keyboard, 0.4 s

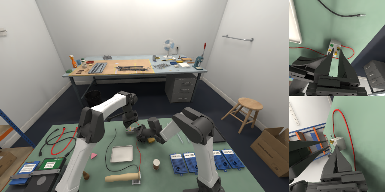R -66 633 515, -88 41 24, 40 91 -10, 0. L -126 612 524, 16 99 0, -15 3 99, 19. Camera 664, 0 56 83, 100 0 0

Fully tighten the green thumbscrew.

L> d1 r1 i1 q46 j1
